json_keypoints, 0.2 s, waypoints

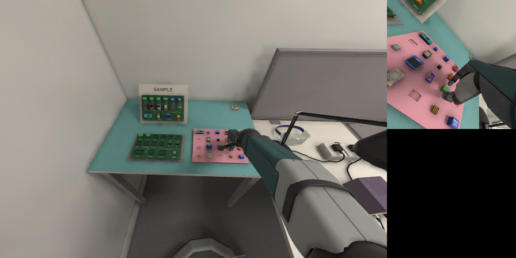R 175 604 36, 5 -1 -100, 14 99 0, 11, tips 15 29 125, 15 65 126, 6 44 74. Base. Head 83 49. Camera -51 250 605, 7 65 -76, 99 -11 0
{"arm": {"points": [169.0, 604.7, 155.9, 172.4, 588.5, 36.1, 176.8, 619.0, 36.0], "thumb": [14.9, 28.6, 124.7], "index": [15.5, 65.1, 125.7], "middle": [6.5, 43.7, 74.3]}, "base": [0.0, 0.0, 0.000], "head": [1.456, 0.861]}

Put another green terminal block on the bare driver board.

{"arm": {"points": [169.4, 606.6, 144.6, 173.0, 590.4, 24.8, 177.5, 620.9, 24.8], "thumb": [15.1, 29.4, 124.7], "index": [14.6, 65.2, 125.7], "middle": [6.4, 43.7, 74.2]}, "base": [0.6, 0.0, 0.000], "head": [1.458, 0.862]}
